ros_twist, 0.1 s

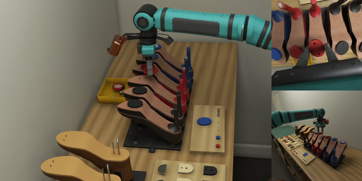R 748 -10 239, 0 0 -100, -25 97 0, 46. Base. Camera 216 1468 1174, 32 -77 -55, -94 -33 -8

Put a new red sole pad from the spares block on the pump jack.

twist: {linear: {x: 0.037, y: 0.011, z: -0.061}, angular: {x: 0.04, y: 0.06, z: -0.32}}
gripper: {position: 0.037}
cmd_vel: {linear: {x: 0.000, y: 0.000}, angular: {z: 0.00}}
